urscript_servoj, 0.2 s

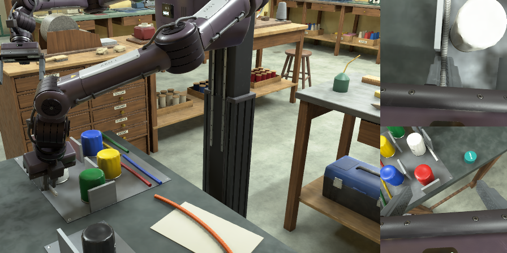R joints 35 71 -34 98 -61 17 -133, 529 -281 1019, 33 62 -71, 88 -47 0, 110. L joints 69 16 -90 45 -60 12 -152, 598 59 833, 0 -42 -91, -100 0 0, 8. Torso joints 793. Base. Camera 848 917 1355, -59 -70 -40, -77 64 1
servoj([0.6060, 1.2467, -0.5945, 1.7056, -1.0685, 0.2899, -2.3131]) # right
rq_move(0) # right
servoj([1.2051, 0.2800, -1.5664, 0.7917, -1.0473, 0.2078, -2.6596]) # left
rq_move(236) # left
set_torso([0.793])
set_base([0.000, 0.000, 0.0000])

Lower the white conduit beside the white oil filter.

servoj([1.1918, 0.2595, -1.5797, 0.7516, -1.0297, 0.2193, -2.6760]) # left
rq_move(255) # left
